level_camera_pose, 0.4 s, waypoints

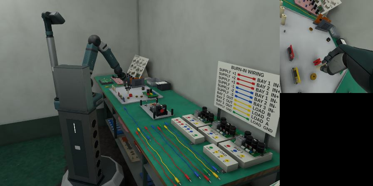R -136 631 1934, 8 100 -6, 60 0 80, 6, tips 15 34 124, 21 56 126, 5 54 125. Base. Camera 1527, -1 33 94, 100 3 0
R466658734508600494560500580006t500500500i500500500m500500500 B500500500

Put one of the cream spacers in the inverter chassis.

R492655704506599491583500556000t500506498i499496499m500498499
